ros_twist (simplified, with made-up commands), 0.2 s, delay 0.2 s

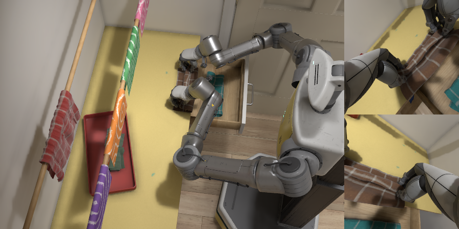R 572 -351 788, -8 1 -100, 99 -10 -8, 6, tips 17 41 133, 25 62 135, 7 64 135, -11 64 132. L 555 -164 790, -7 2 -100, -98 20 7, 7, tips 17 -40 134, 26 -62 136, 6 -65 136, -12 -66 132. Base. Camera 344 764 2441, 13 -46 -88, -96 -27 0

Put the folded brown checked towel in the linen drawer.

right_twist: {linear: {x: 0.015, y: -0.003, z: 0.003}, angular: {x: 0.00, y: 0.00, z: 0.00}}
right_gripper: {position: 0.030}
right_thumb: {thumb_x: 0.001, thumb_y: 0.007, thumb_z: 0.001}
right_index: {index_x: -0.001, index_y: -0.005, index_z: 0.001}
right_middle: {middle_x: 0.000, middle_y: 0.000, middle_z: 0.000}
right_ring: {ring_x: 0.000, ring_y: 0.009, ring_z: 0.000}
left_twist: {linear: {x: 0.016, y: -0.003, z: -0.002}, angular: {x: 0.00, y: 0.00, z: 0.00}}
left_gripper: {position: 0.030}
left_thumb: {thumb_x: -0.002, thumb_y: -0.005, thumb_z: 0.001}
left_index: {index_x: -0.005, index_y: 0.006, index_z: 0.000}
left_middle: {middle_x: 0.000, middle_y: 0.006, middle_z: 0.002}
left_ring: {ring_x: -0.003, ring_y: -0.011, ring_z: 0.002}
cmd_vel: {linear: {x: 0.000, y: 0.000}, angular: {z: 0.00}}
